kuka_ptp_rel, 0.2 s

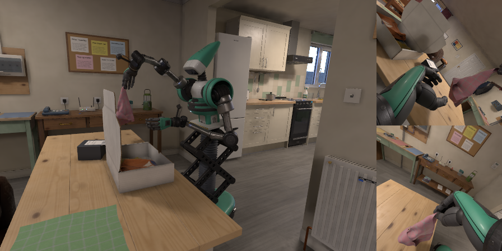R joints 136 -4 -119 55 96 -115 132, 579 -72 1159, 21 -13 -97, 1 -99 14, 0, tips 15 47 123, 22 53 127, 5 48 125, -12 47 122, -28 49 109. L joints -8 15 -37 133 -63 -41 149, 452 29 958, 76 -66 1, -66 -75 1, 39, tips 15 -20 125, 21 -74 125, 4 -74 125, -13 -74 122, -28 -75 109. Torso joints 221. Base. Camera 837 1292 1205, -46 -87 -21, -89 46 3

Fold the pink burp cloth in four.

R: PTP_REL {A1 0.04, A2 0.04, A3 0.02, A4 0.09, A5 0.02, A6 -0.01, A7 0.05}
L: PTP_REL {A1 1.77, A2 0.51, A3 0.54, A4 -2.26, A5 1.33, A6 3.42, A7 1.77}
L: GRIP(33.4)
L: SET_index({index_x 0.0, index_y -0.5, index_z 0.0})
L: SET_ring({ring_x 0.0, ring_y 1.0, ring_z 0.0})
